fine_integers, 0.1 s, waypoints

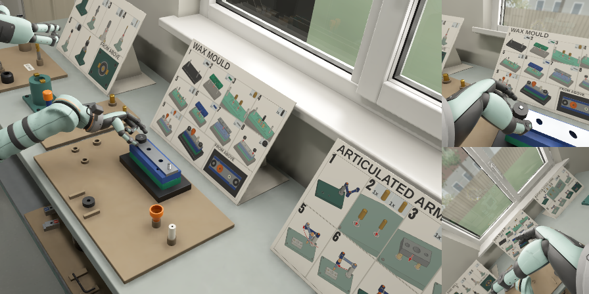R 352 100 502, 20 96 -17, 88 -26 -40, 81, tips 13 -10 103, 18 89 104, 3 90 105. L 569 290 95, 70 -43 -57, -53 -85 0, 31, tips 13 -9 104, 13 -69 105, 5 -37 62. Camera 419 -736 827, 28 76 -59, 95 -29 9
35213,9972,50160,-16493,-8469,-9775,8060,1259,-1032,10330,1784,8897,10429,338,8961,10529,56950,29028,9535,24814,-7032,12939,3075,1279,-935,10407,1255,-6887,10481,546,-3653,6208

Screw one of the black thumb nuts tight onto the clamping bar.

35214,10060,50149,-16484,-8476,-9789,8060,1258,-1031,10331,1785,8896,10429,337,8961,10529,56918,28823,9362,26217,-4292,13631,3082,1283,-900,10418,1253,-6876,10480,547,-3666,6106
